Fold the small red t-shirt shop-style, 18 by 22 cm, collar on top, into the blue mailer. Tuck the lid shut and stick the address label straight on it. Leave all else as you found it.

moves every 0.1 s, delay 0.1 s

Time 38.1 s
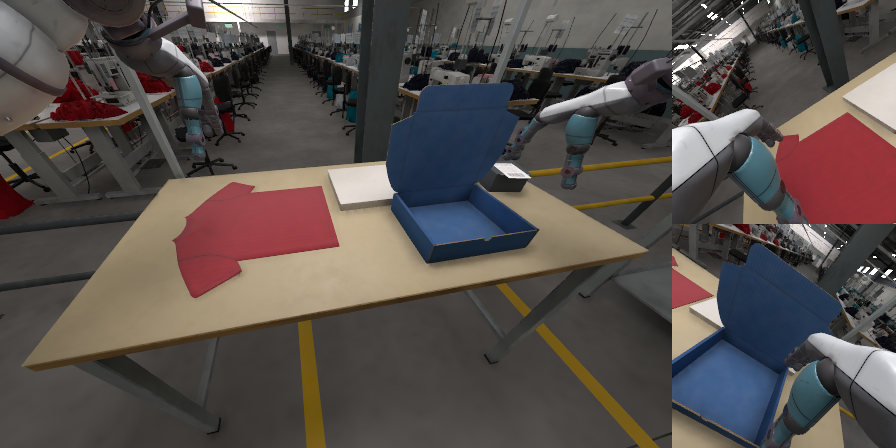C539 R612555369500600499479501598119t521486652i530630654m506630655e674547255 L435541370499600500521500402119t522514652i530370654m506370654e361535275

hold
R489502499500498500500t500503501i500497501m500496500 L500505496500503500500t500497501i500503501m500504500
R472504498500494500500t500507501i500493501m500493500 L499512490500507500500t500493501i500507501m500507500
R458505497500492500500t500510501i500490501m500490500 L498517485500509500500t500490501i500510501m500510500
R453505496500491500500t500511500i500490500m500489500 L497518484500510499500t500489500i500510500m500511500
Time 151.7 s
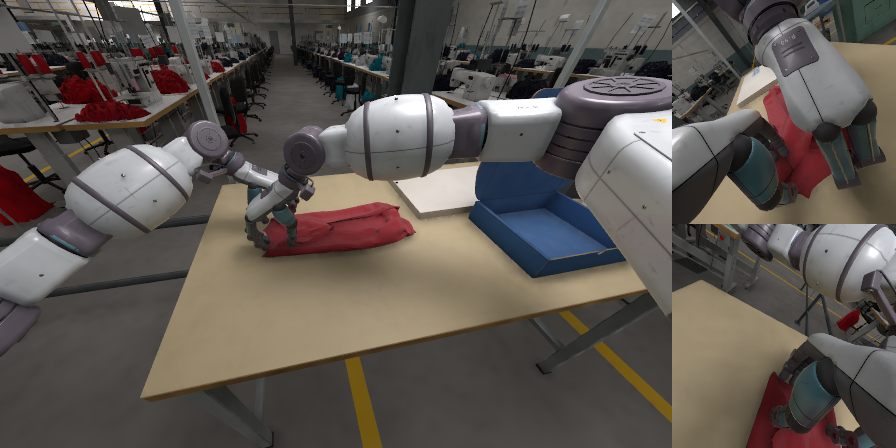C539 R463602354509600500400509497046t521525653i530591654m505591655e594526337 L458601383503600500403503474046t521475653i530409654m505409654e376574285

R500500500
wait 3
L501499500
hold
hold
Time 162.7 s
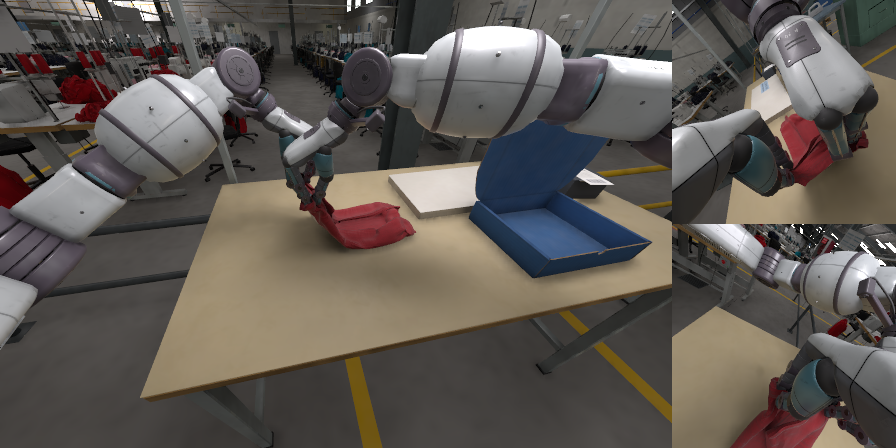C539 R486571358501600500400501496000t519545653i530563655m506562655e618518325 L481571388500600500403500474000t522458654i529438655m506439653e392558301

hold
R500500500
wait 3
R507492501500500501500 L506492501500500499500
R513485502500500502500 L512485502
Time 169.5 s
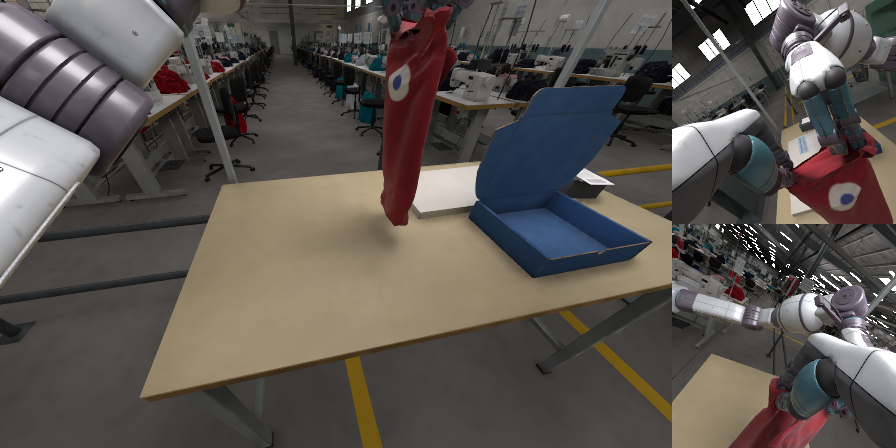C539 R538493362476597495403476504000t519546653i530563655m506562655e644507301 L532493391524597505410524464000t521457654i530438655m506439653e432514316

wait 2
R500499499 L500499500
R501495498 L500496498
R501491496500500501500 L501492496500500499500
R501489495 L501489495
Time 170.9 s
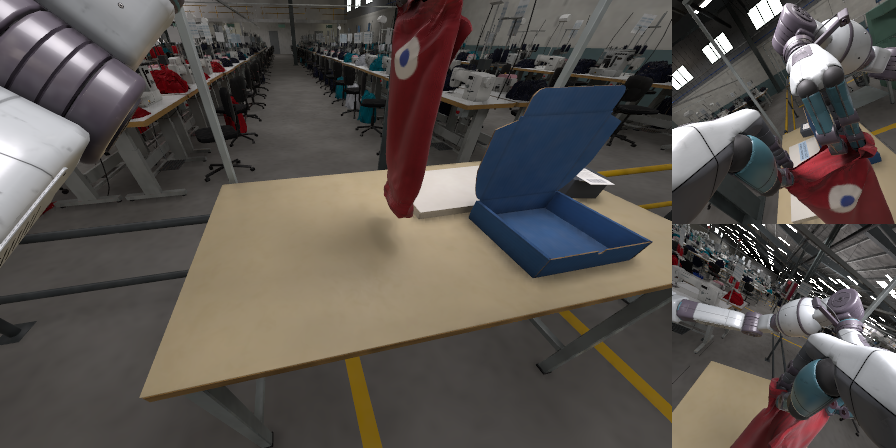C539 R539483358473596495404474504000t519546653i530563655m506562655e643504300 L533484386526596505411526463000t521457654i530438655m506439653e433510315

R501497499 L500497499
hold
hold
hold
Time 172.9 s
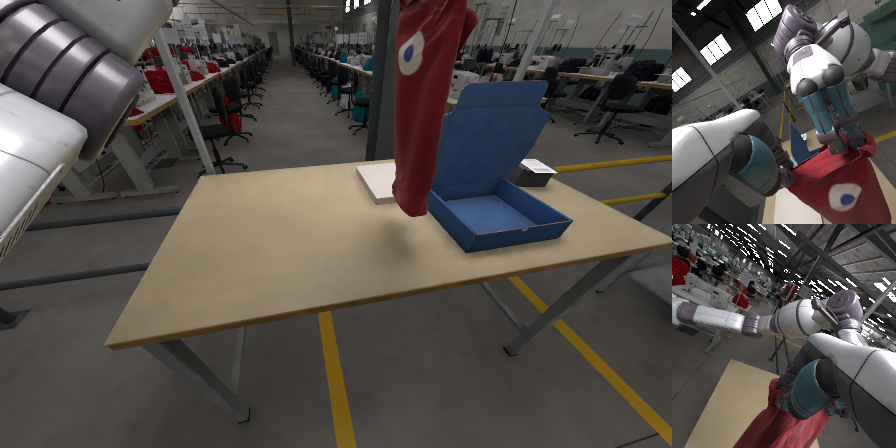C539 R539482357473596495404473504000t519546653i530563655m506562655e642503300 L533482386526596506411527463000t521457654i530438655m506439653e432509315

B501494500
B500489501
B499485500
B499481499
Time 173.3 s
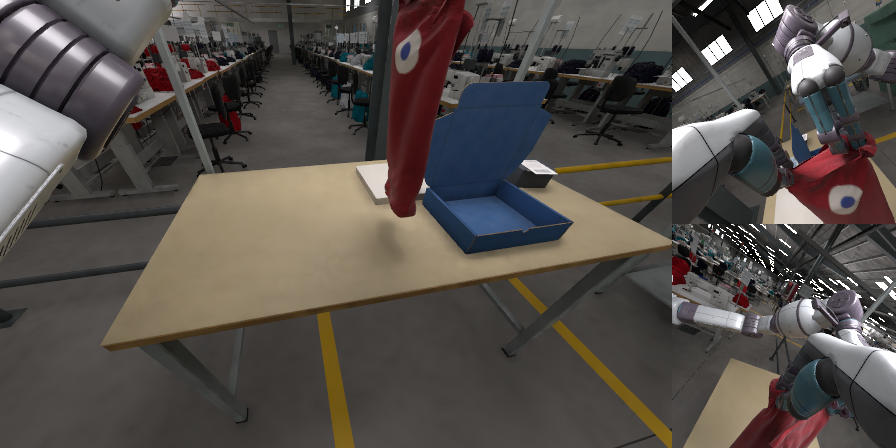C539 R539482357473596494404474504000t519546653i530563655m506562655e644503299 L533482386527596505411527463000t521457654i530438655m506439653e434509315

B500478499
B500475501
B500472501
B500470500
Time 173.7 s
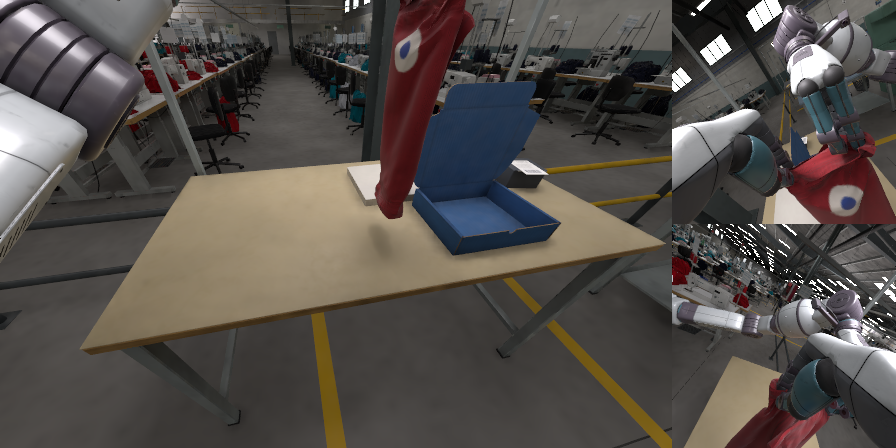C539 R539482357473596494404473504000t519546653i530563655m506562655e643503300 L533482386527596505411527463000t521457654i530438655m506439653e433509315

B500468500
B500465500
B500463500
B500462500
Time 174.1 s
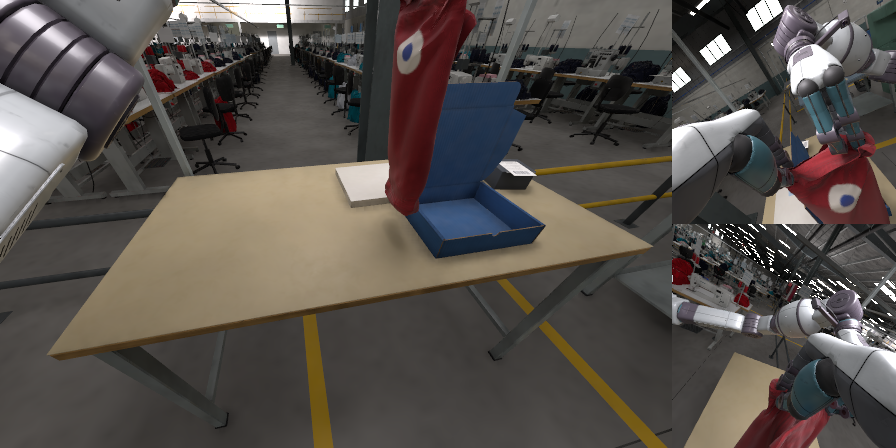C539 R539482357473596494404473504000t519546653i530563655m506562655e643503300 L533482386527596505411527463000t521457654i530438655m506439653e433509315

B500461500
B500460500
B500459500
B500459500
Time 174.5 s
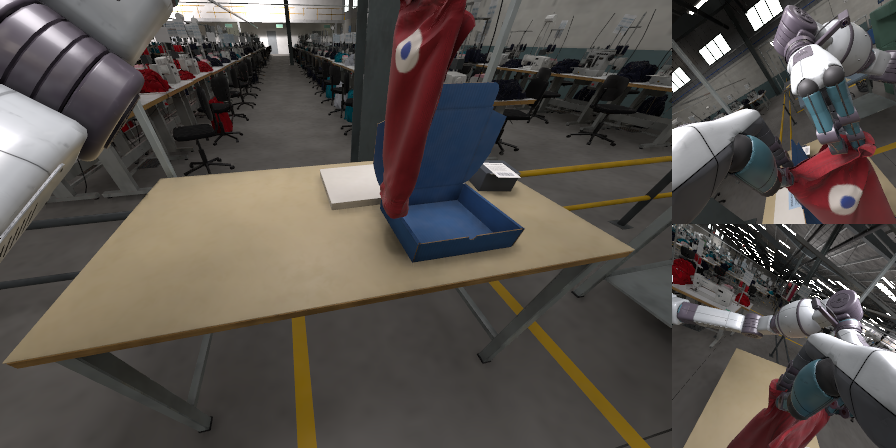C539 R539482357473596494404473504000t519546653i530563655m506562655e643503299 L533482386527596505411527463000t521457654i530438655m506439653e433509315

B500459500
B500460500
B500461500
B500463500
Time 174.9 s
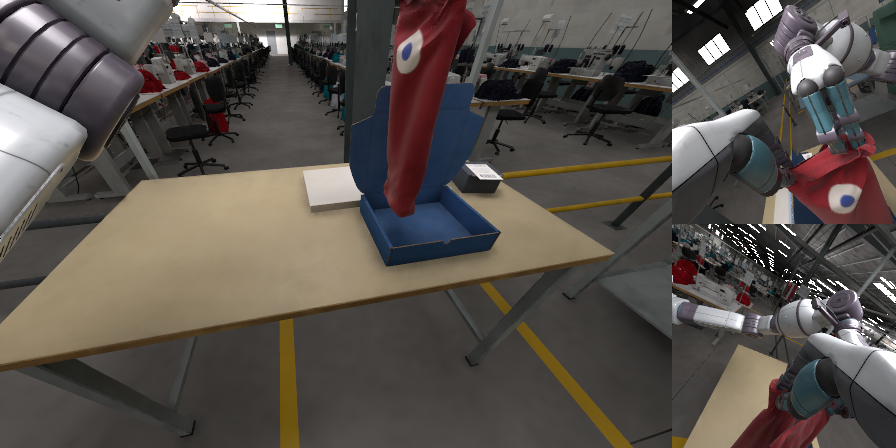C539 R539482357473596494404473504000t519546653i530563655m506562655e643503299 L533482386527596505411527463000t521457654i530438655m506439653e433509315

B500465500
B500466500
B500468500
B500471500
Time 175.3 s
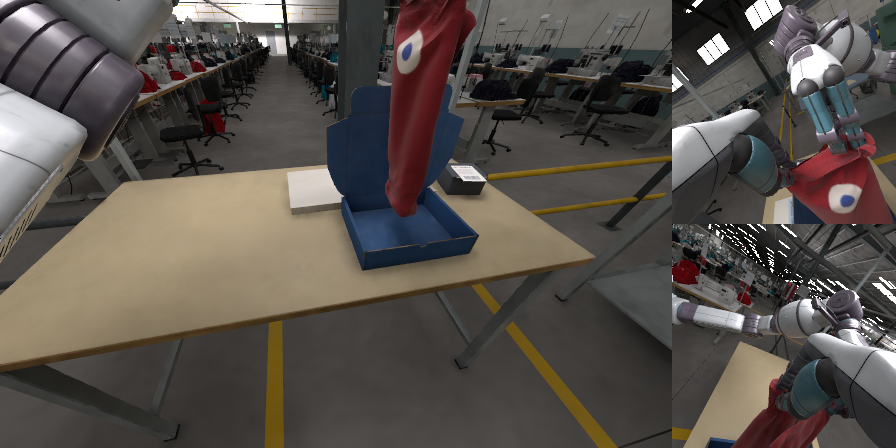C539 R539482357473596494404473504000t519546653i530563655m506562655e643503299 L533482386527596505411527463000t521457654i530438655m506439653e433509315

B500474499
B500477500
B500480500
B500484500
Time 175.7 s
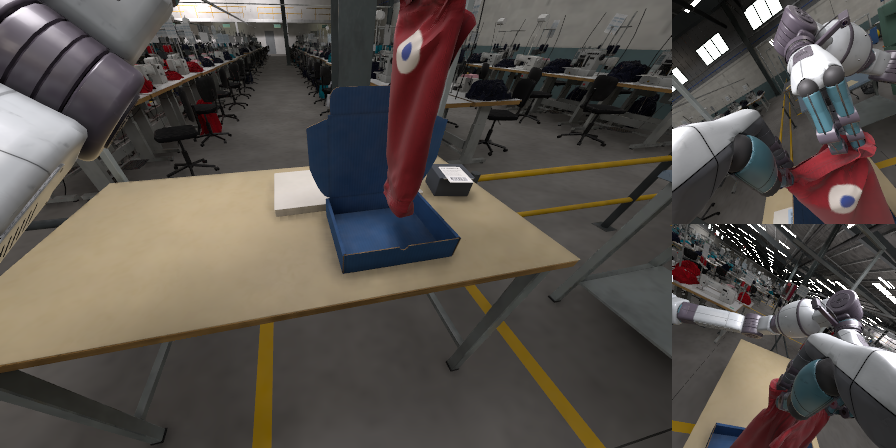C539 R539482357473596494404473504000t519546653i530563655m506562655e643503299 L533482386527596505411527463000t521457654i530438655m506439653e433509315

B500488500
B500491500
B500495500
hold
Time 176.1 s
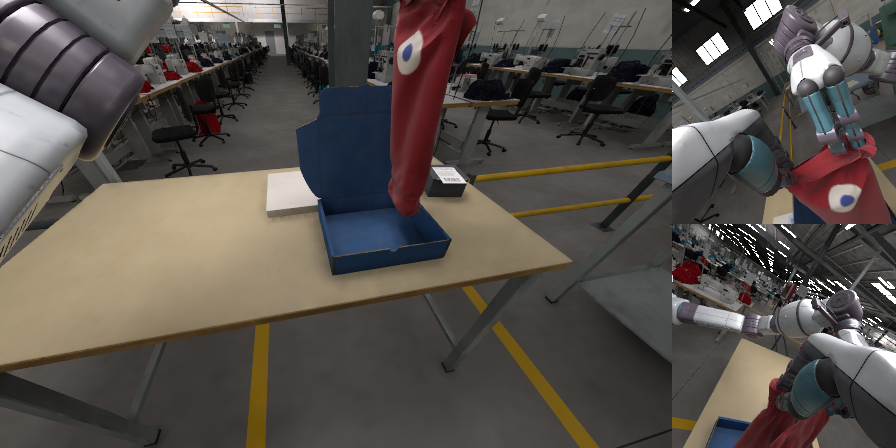C539 R539482357473596494404473504000t519546653i530563655m506562655e643503299 L533482386527596505411527463000t521457654i530438655m506439653e433509315

hold
hold
hold
hold
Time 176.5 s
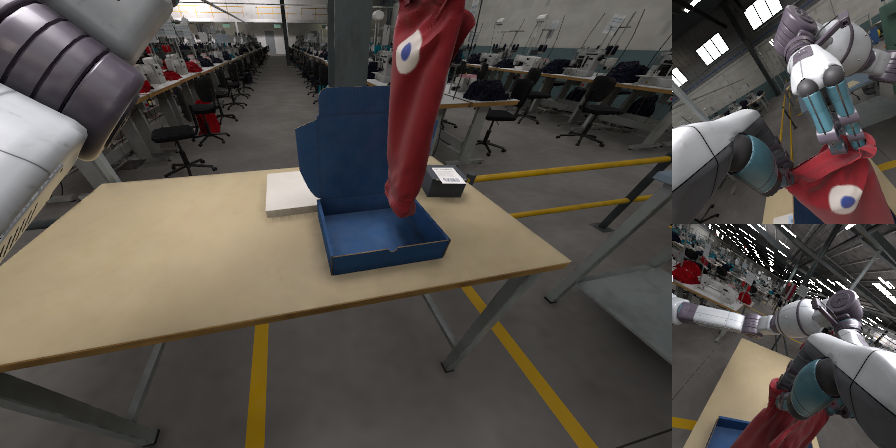C539 R539482357473596494404473504000t519546653i530563655m506562655e643503299 L533482386527596505411527463000t521457654i530438655m506439653e433509315

hold
hold
hold
hold
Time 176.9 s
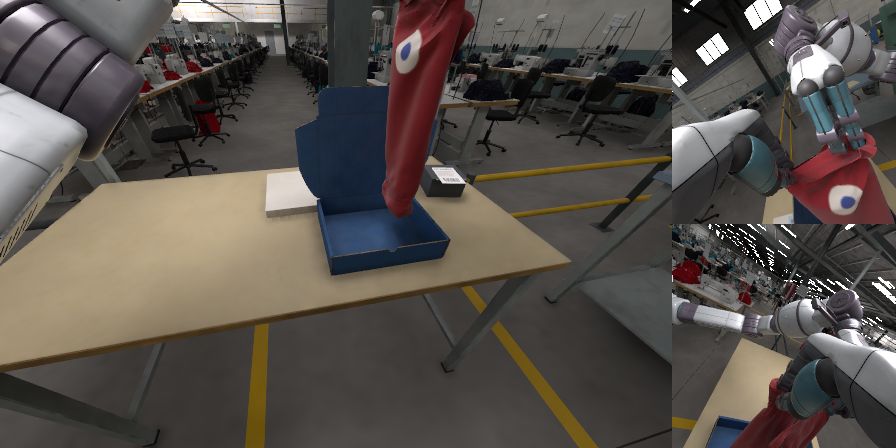C539 R539482357473596494404473504000t519546653i530563655m506562655e643503299 L533482386527596505411527463000t521457654i530438655m506439653e433509315

hold
R500500500
R499500500 L499500500
R498500499 L497500499 B500498500
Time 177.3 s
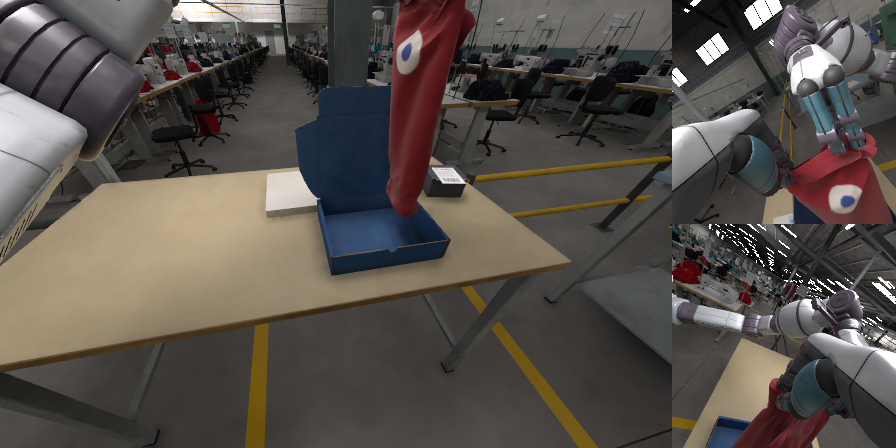C539 R539482357473596494404473504000t519546653i530563655m506562655e643503299 L533482386527596505411527463000t521457654i530438655m506439653e433509315

R496500499 L496500499 B500497500
R496500499 L496500499 B500495500
R495500499 L495500499 B500494500
R493500499 L493500499 B500492500
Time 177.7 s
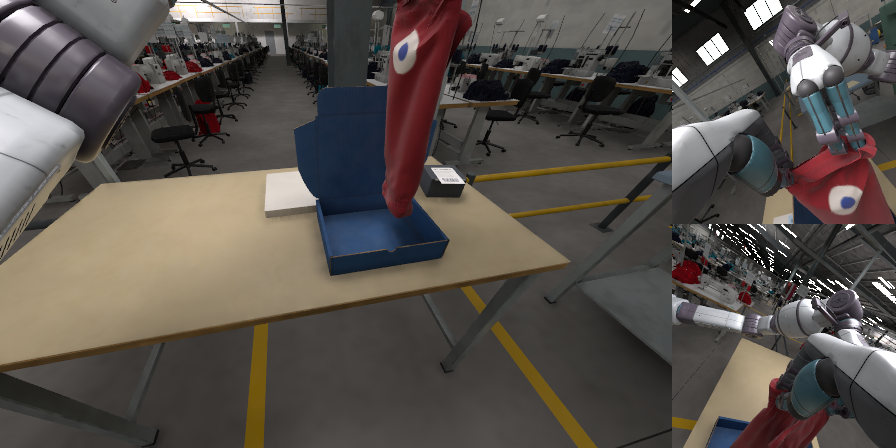C539 R538482357473596494404473504000t519546653i530563655m506562655e643503300 L532482385527596505411527463000t521457654i530438655m506439653e432509315

R492500498 L492500499 B500491500
R491499498 L490500498 B500491500
R490499498 L489500498 B500490500
R487500497 L488500498 B500488500
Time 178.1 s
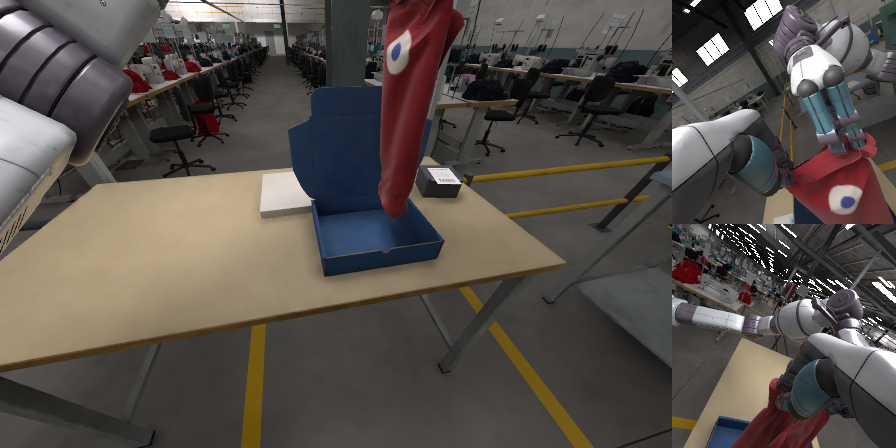C539 R534482356473596494404473504000t519546653i530563655m506562655e642502300 L529482385527596505411527463000t521457654i530438655m506439653e429510314

R487500497 L487500498 B500487500
R488500497 L488500497 B500486500
R487499497 L486500497 B500486500
R485499497 L485500497 B500485500
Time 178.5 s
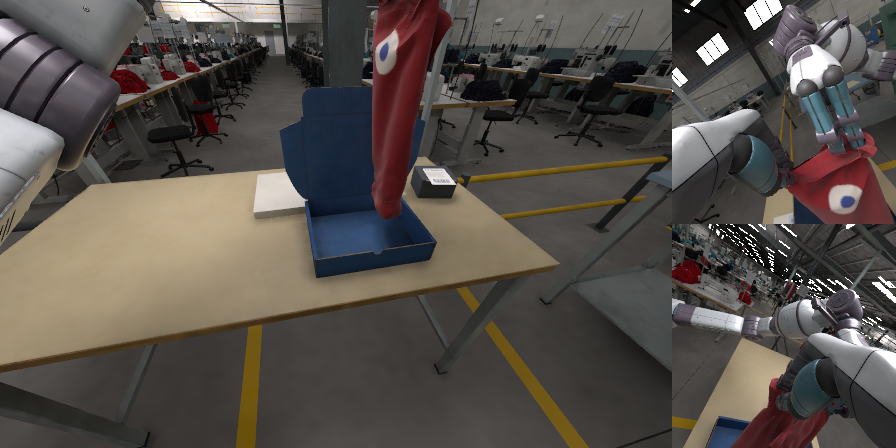C539 R529482355473596494404473504000t519546653i530563655m506562655e640501302 L523482384527596505411527463000t521457654i530438655m506439653e425512314

R484500497 L484500497 B500484500
R483500497 L484500497 B500484500
R484500497e493499506 L484500497e485501497 B500483500
R483500496 L483500496 B500483500
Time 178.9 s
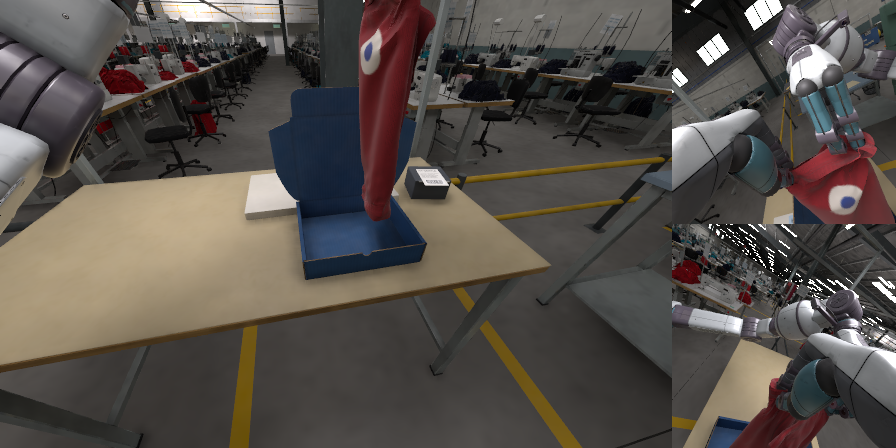C539 R523482353473596494404473504000t519546653i530563655m506562655e638499303 L517482382527596506411527463000t521457654i530438655m506439653e421513313

R482500496 L482500496 B500482500
R482499496 L483500496 B500482500
R483500496 L482500497 B500482500
R483500497 L483500497 B500483500
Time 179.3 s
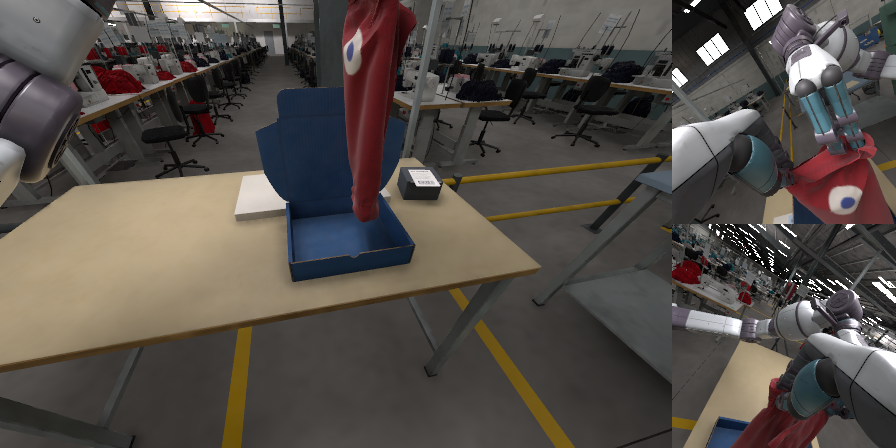C539 R515482352473596494404474504000t519546653i530563655m506562655e634497306 L510482381527596506411527463000t521457654i530438655m506439653e415514311

R482500497 L483500497 B500483500
R482500496 L482500496 B500482500
R483500496 L482500496 B500482500
R485500497 L484500497 B500483500
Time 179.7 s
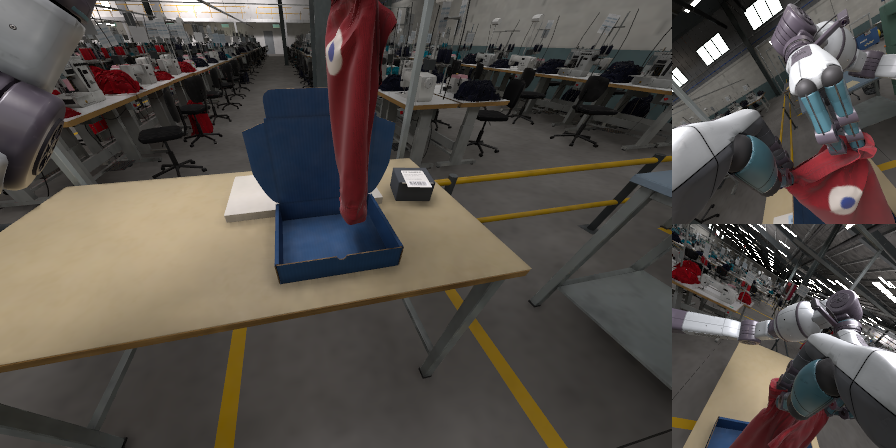C539 R508482350473596494404474504000t519546653i530563655m506562655e631495307 L502482379527596505411527463000t521457654i530438655m506439653e410516310

R485500497 L485499497 B500484500
R484500496e492498506 L484500497e489500495 B500485500
R484499496 L484500497 B500485500
R485500497 L485500497 B500486500
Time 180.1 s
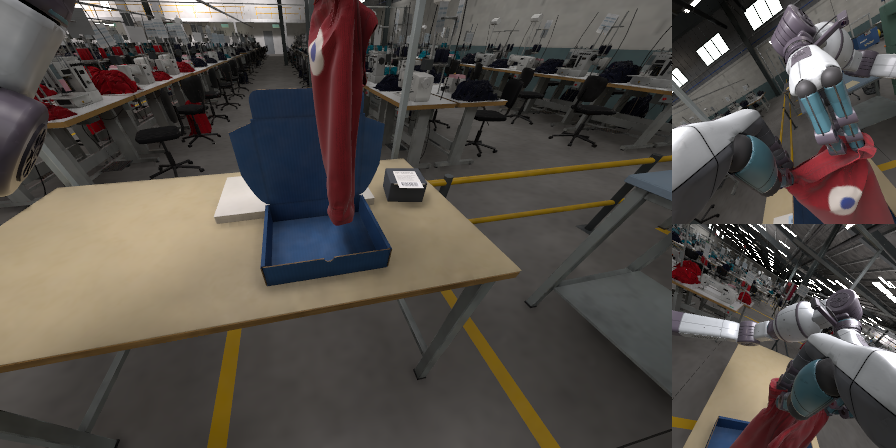C539 R502482349473596494404473504000t519546653i530563655m506562655e628493309 L496482378527596505411527463000t521457654i530438655m506439653e406517308

R487500498 L487500497 B500486500
R489500498 L489500498 B500487500
R489499498 L489500498 B500488500
R489500498 L490500498 B500490500
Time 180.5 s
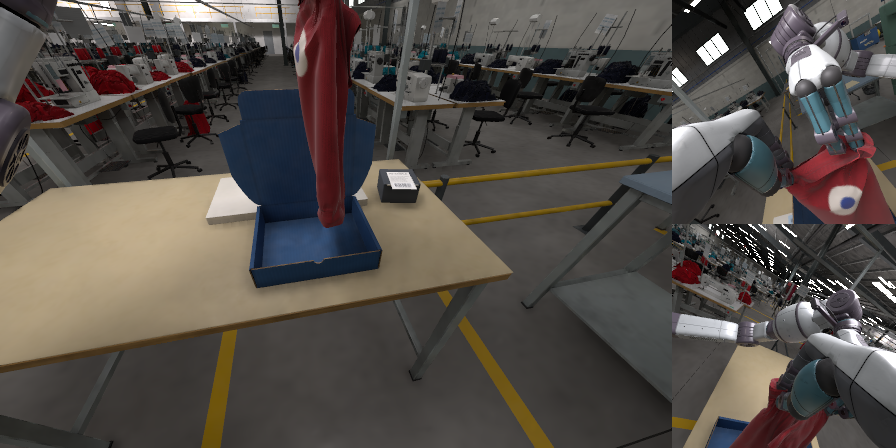C539 R496482348473596494404473504000t519546653i530563655m506562655e625492311 L490482377527596505411527463000t521457654i530438655m506439653e402518307

R490500498 L490500498 B500491500
R491500498 L491500498 B500492500
R493500498 L493500498 B500493500
R495500499 L495499499 B500494500
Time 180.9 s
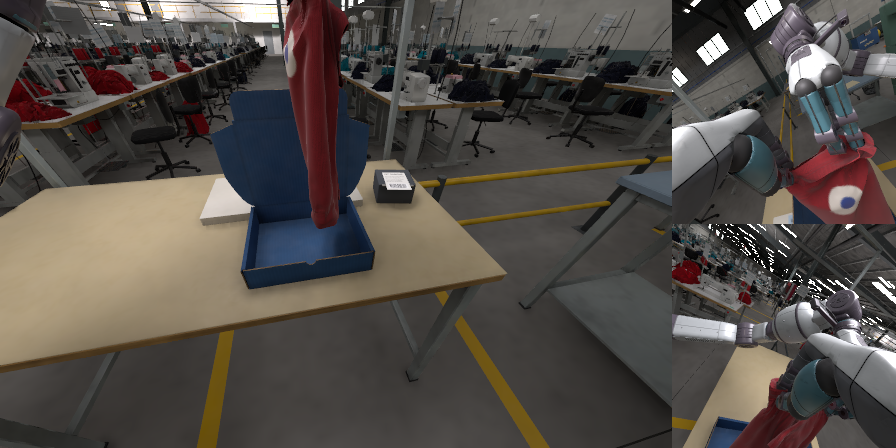C539 R492482347473596494404473504000t519546653i530563655m506562655e623491312 L486482376527596505411527463000t521457654i530438655m506439653e400519306

R496499499 L496500499 B500496500
R497499499 L497500499 B500497500
L497500499
hold
